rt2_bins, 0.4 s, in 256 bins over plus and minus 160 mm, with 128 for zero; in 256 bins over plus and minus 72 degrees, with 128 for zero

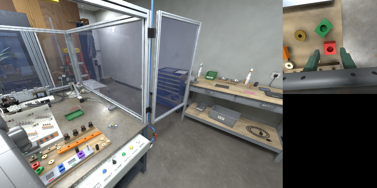R 657 67 57, 0 0 -100, 3 100 0, 48. Base. Camera -106 -68 707, 61 -67 -42, -74 -67 0

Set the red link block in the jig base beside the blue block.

0 128 128 113 128 128 128 144 128 128 128
